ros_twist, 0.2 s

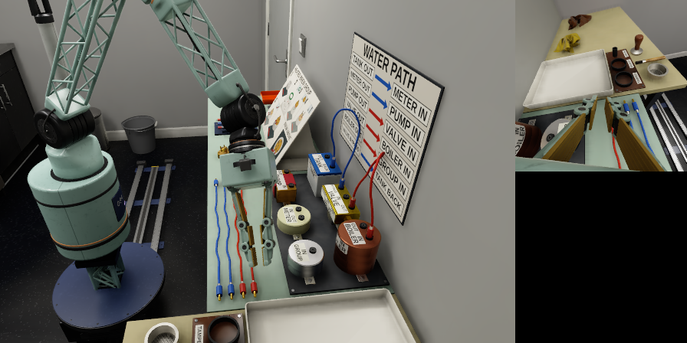R 625 -608 98, 3 -68 -74, -95 22 -24, 21. Camera 554 -1172 701, 10 83 -55, 99 -12 0

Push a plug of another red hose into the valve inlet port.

twist: {linear: {x: -0.035, y: -0.006, z: -0.048}, angular: {x: -0.36, y: 0.48, z: 0.34}}
gripper: {position: 0.021}
